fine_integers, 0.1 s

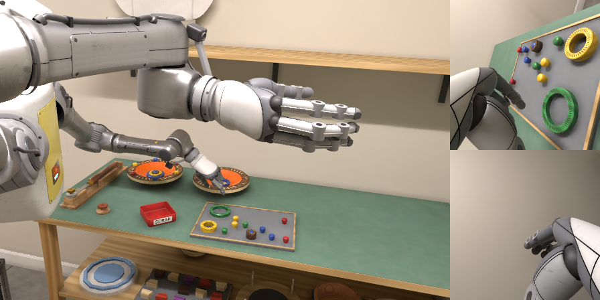R 551 -477 637, 100 -1 0, -1 -99 -13, 104, tips 9 -10 133, 25 112 135, 7 113 135, -11 113 131. L 619 368 96, 41 24 -88, -56 83 -3, 48, tips 11 -7 134, 16 -95 136, 7 -47 80, -11 -43 71. Base. Camera 285 -930 749, 26 90 -34, 96 -26 4
55145,-47731,63658,-21628,1541,-21608,10370,876,-994,13308,2490,11224,13492,653,11268,13534,-1139,11308,13135,61923,36842,9647,-7800,25320,1579,4759,1144,-717,13428,1648,-9477,13576,660,-4713,8027,-1092,-4334,7136,0,0,0

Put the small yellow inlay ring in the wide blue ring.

55159,-47725,63653,-21617,1534,-21611,10370,877,-993,13308,2491,11221,13493,655,11266,13535,-1140,11305,13136,59823,31394,9548,-6184,25890,992,4787,1186,-676,13431,1651,-9501,13575,662,-4689,7981,-1092,-4297,7120,-2,1,2
